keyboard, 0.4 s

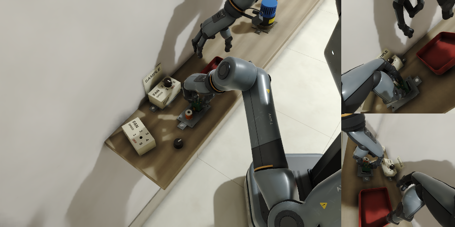R 80 634 696, 0 100 1, -99 0 -10, 74, tips 17 1 124, 28 92 125, 6 92 125, -13 40 67. L 19 690 537, -9 100 -3, 77 5 -63, 24, tips 16 -25 123, 25 -64 125, 6 -66 125, -13 -42 56. Base. Camera 737, -8 81 58, 100 9 0

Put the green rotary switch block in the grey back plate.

R> x1 L> a1 f4 w1 i1 x15
